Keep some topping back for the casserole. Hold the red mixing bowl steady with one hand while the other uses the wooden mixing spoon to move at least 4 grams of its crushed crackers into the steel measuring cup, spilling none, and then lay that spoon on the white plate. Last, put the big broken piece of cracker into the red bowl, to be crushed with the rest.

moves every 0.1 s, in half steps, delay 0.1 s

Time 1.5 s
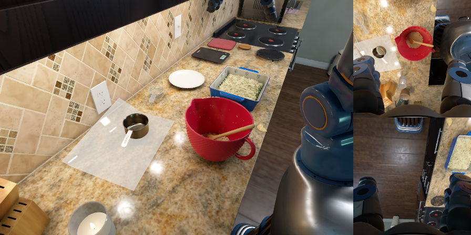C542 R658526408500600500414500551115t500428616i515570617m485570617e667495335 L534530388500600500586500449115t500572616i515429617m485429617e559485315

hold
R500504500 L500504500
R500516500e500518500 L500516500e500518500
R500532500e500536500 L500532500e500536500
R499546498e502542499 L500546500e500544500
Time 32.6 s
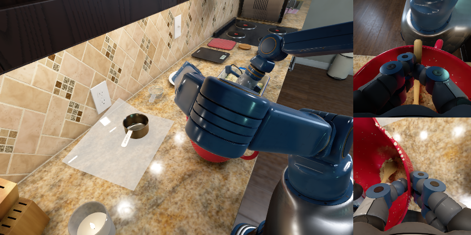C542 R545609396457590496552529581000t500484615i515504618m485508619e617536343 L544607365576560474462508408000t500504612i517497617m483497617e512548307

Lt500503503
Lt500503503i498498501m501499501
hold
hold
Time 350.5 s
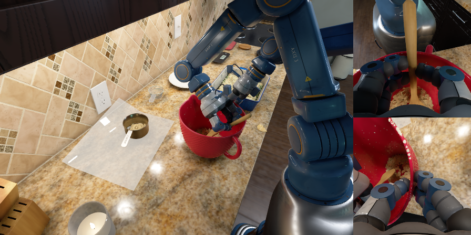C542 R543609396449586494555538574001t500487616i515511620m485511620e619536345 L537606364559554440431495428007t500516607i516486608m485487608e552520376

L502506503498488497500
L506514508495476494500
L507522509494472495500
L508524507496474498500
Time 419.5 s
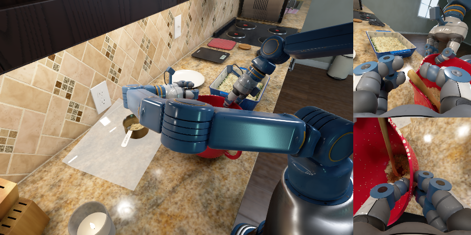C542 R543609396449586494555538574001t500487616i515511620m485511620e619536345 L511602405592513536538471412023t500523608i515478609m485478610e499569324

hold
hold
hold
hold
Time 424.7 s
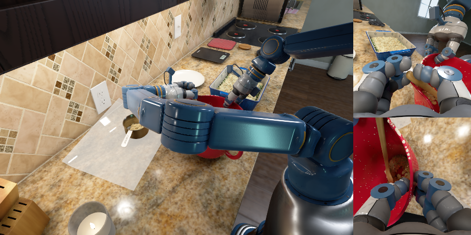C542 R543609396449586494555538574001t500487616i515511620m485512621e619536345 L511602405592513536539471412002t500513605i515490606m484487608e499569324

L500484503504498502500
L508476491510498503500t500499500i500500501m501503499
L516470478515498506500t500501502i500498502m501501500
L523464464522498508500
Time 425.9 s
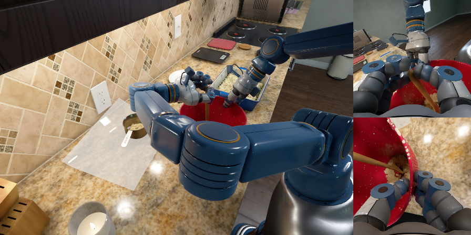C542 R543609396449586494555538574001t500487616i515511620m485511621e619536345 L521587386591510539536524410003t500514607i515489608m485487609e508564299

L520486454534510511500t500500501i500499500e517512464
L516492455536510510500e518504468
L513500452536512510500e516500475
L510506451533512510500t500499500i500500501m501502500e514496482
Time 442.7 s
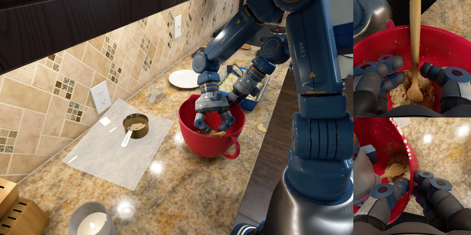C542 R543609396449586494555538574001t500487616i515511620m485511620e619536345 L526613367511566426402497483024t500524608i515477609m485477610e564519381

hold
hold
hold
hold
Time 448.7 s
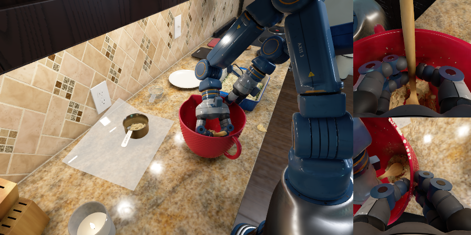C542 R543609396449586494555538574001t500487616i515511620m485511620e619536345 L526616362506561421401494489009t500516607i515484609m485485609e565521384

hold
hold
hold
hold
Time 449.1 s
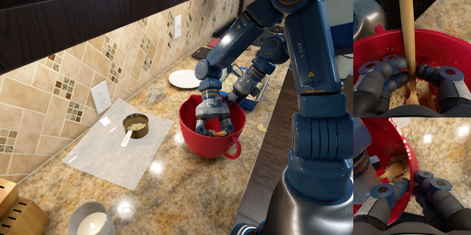C542 R543609396449586494555538574001t500487616i515511620m485511620e619536345 L526616362506561421401494489009t500516607i515484609m485485609e565521384

hold
hold
hold
hold
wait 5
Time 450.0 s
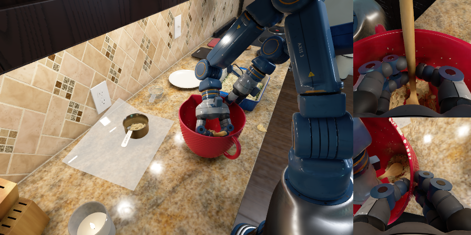C542 R543609396449586494555538574001t500487616i515511620m485511620e619536345 L526616362506561421401494489009t500516607i515484609m485485609e565521384

hold
Lt500499500i500501500m500501499
Lt500499500m500501500
Lt500501500i500499500m500499500
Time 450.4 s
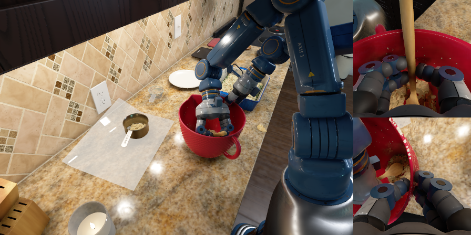C542 R543609396449586494555538574001t500487616i515511620m485511620e619536345 L526616362506561421401494489009t500516607i515484609m485485609e565521384

Lt500502500i500498500m500498500
hold
hold
Lt500501500
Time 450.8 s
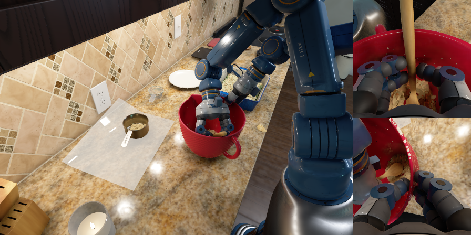C542 R543609396449586494555538574001t500487616i515511620m485511620e619536345 L526616362506561421401494489012t500517608i515483609m485483610e565521384

Lt500501500
Lt500501500
L499500498t500501500
L497500500
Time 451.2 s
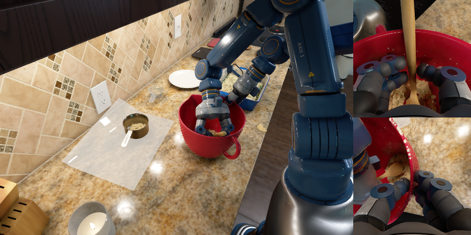C542 R543609396449586494555538574001t500487616i515511620m485511620e619536345 L526616362506561421401494489014t500518608i515482609m485483610e565521384

L496500501
L496500498
hold
hold
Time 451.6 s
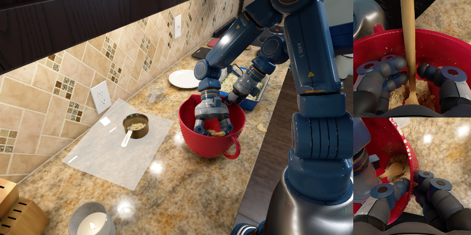C542 R543609396449586494555538574001t500487616i515511620m485511620e619536345 L525616362506561421401494489014t500519608i515482609m485483610e565522384

L500498500
hold
hold
L500500500
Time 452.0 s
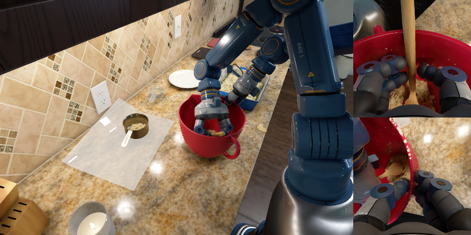C542 R543609396449586494555538574001t500487616i515511620m485511620e619536345 L525616362506561421401494489014t500519608i515482609m485483610e565521384

hold
hold
hold
hold
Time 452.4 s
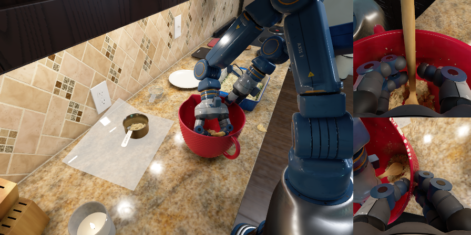C542 R543609396449586494555538574001t500487616i515511620m485511620e619536345 L525616362506561421401494489014t500519608i515482609m485483610e565521384

hold
hold
hold
hold
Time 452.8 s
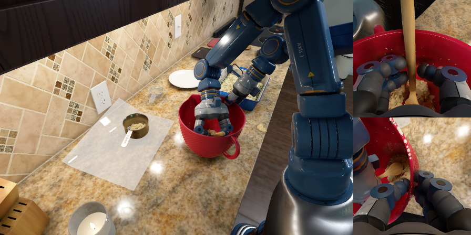C542 R543609396449586494555538574001t500487616i515511620m485511620e619536345 L525616362506561421401494489014t500519608i515482609m485483610e565521384

hold
hold
hold
hold
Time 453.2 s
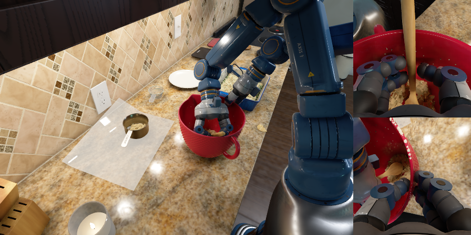C542 R543609396449586494555538574001t500487616i515511620m485511620e619536345 L525616362506561421401494489014t500519608i515482609m485483610e565521384

hold
hold
hold
hold
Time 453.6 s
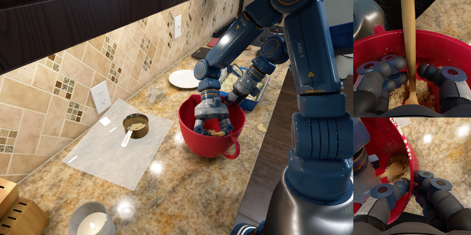C542 R543609396449586494555538574001t500487616i515511620m485511620e619536345 L525616362506561421401494489014t500519608i515482609m485483610e565521384

hold
hold
hold
hold
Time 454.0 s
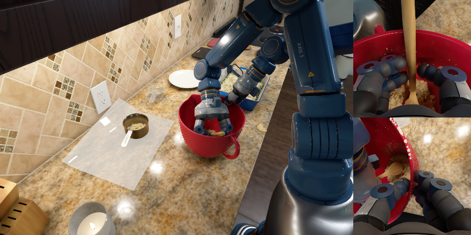C542 R543609396449586494555538574001t500487616i515511620m485511620e619536345 L525616362506561421401494489014t500519608i515482609m485483610e565521384

hold
hold
hold
hold
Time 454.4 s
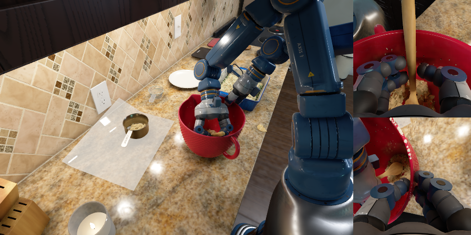C542 R543609396449586494555538574001t500487616i515511620m485511620e619536345 L525616362506561421401494489014t500519608i515482609m485483610e565521384

Rm499497498
hold
hold
hold
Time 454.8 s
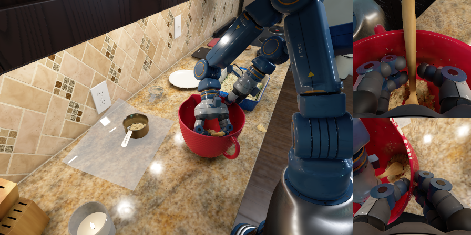C542 R543609396449586494555538574001t500487616i515511620m485511620e619536345 L525616362506561421401494489014t500519608i515482609m485483610e565521384

hold
hold
hold
hold
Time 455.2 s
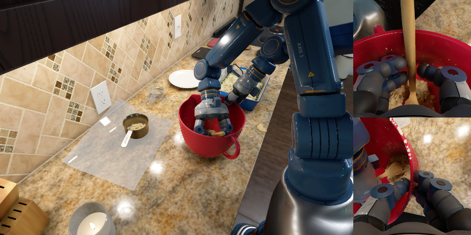C542 R543609396449586494555538574001t500487616i515511620m484511620e619536345 L525616362506561421401494489014t500519608i515482609m485483610e565521384

hold
hold
hold
hold
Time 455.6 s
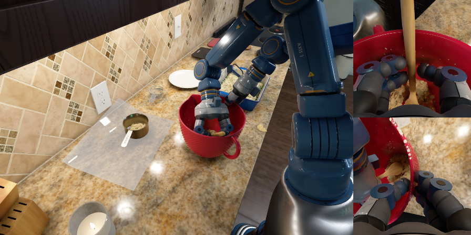C542 R543609396449586494555538574001t500487616i515511620m484511620e619536345 L525616362506561421401494489014t500519608i515482609m485483610e565521384

hold
hold
hold
hold
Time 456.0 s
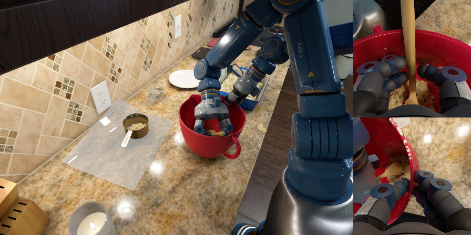C542 R543609396449586494555538574001t500487616i515511620m484511620e619536345 L525616362506561421401494489014t500519608i515482609m485483610e565521384

hold
hold
hold
hold
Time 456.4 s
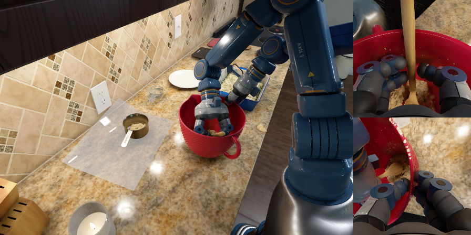C542 R543609396449586494555538574001t500487616i515511620m484511620e619536345 L525616362506561421401494489014t500519608i515482609m485483610e565521384

Rm500497499
hold
hold
hold
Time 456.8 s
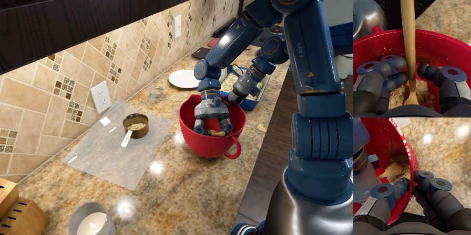C542 R543609396449586494555538574001t500487616i515511620m484511620e619536345 L525616362506561421401494489014t500519608i515482609m485483610e565521384

hold
hold
hold
hold
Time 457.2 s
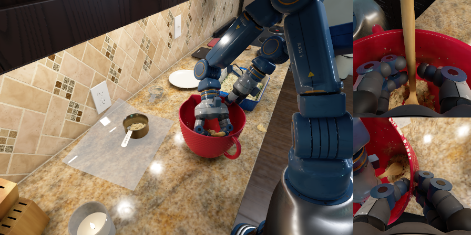C542 R543609396449586494555538574001t500487616i515511620m484511620e619536345 L525616362506561421401494489014t500519608i515482609m485483610e565521384

hold
hold
hold
hold
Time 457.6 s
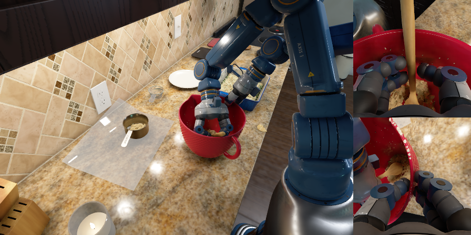C542 R543609396449586494555538574001t500487616i515511620m484511620e619536345 L525616362506561421401494489014t500519608i515482609m485483610e565521384

hold
hold
hold
hold
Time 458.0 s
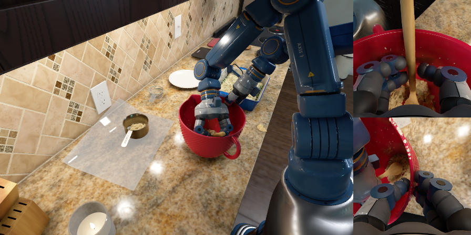C542 R543609396449586494555538574001t500487616i515511620m484511620e619536345 L525616362506561421401494489014t500519608i515482609m485483610e565521384

hold
hold
hold
hold
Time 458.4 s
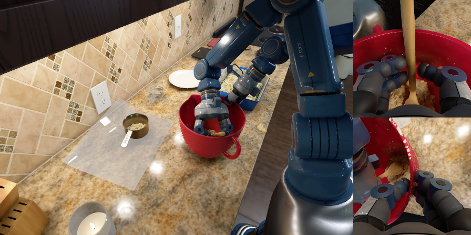C542 R543609396449586494555538574001t500487616i515511620m484511620e619536345 L525616362506561421401494489014t500519608i515482609m485483610e565521384

hold
Ri499496498m501498499
hold
hold
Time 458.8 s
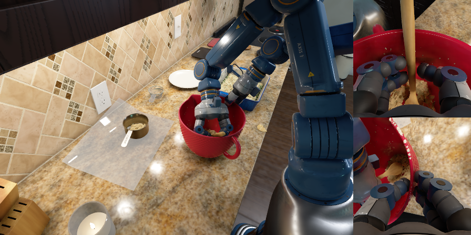C542 R543609396449586494555538574001t500487616i515511620m485511620e619536345 L525616362506561421401494489014t500519608i515482609m485483610e565521384

hold
hold
hold
hold
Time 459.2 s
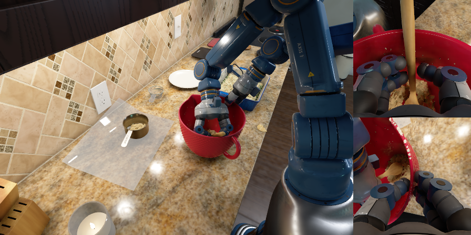C542 R543609396449586494555538574001t500487616i515511620m485511620e619536345 L525616362506561421401494489014t500519608i515482609m485483610e565521384

hold
hold
hold
hold
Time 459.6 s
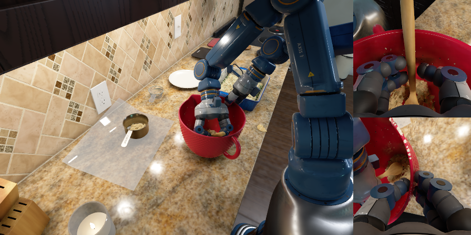C542 R543609396449586494555538574001t500487616i515511620m485511620e619536345 L525616362506561421401494489014t500519608i515482609m485483610e565521384

Lt500498499i500502499m500502499
Lt500498500i500502500m500502500
Lt500499499i500501499m500502499
Lt500496498i500503499m500504498
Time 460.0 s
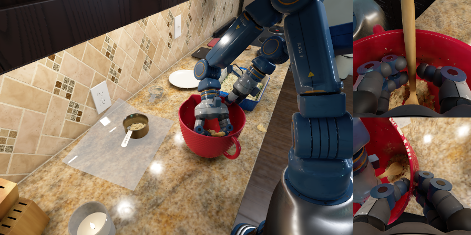C542 R543609396449586494555538574001t500487616i515511620m485511620e619536345 L525616362506561421401494489012t500518607i515483609m485483609e565521384

Lt500495497i500504498m500505497
hold
hold
L500496500500496497500
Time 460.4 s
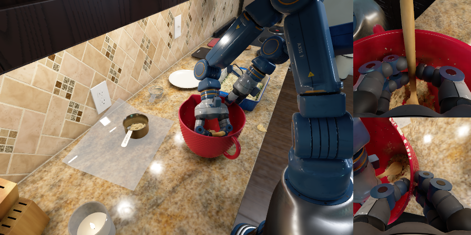C542 R543609396449586494555538574001t500487616i515511620m485511620e619536345 L525616362506561421401494489008t500516606i515485608m485485609e565521384

L501492502502488493500
L504492502506480488500t500498499m500503499
L504492505511474484500
L505494506511470481500
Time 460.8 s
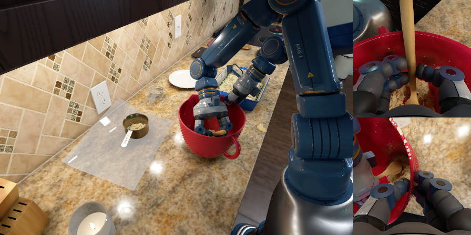C542 R543609396449586494555538574001t500487616i515511620m485511620e619536345 L525615362515563424402500480008t500516606i515485608m485485609e562521383

L505498506511468481500e472512504
L503502508511470481500e473516508
L505504509511470481500i500502499e471518508
L505506509511470481500e469522509
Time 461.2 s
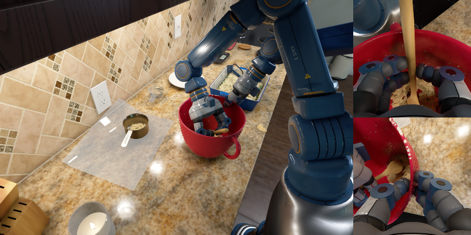C542 R543609396449586494555538574001t500487616i515511620m485511620e619536345 L526614364541565435410515459008t500516606i515485608m485485609e555524383

L503508508511472481500
L504508505509474483500t500499500
L505508504508476484500
L504506502505484491500
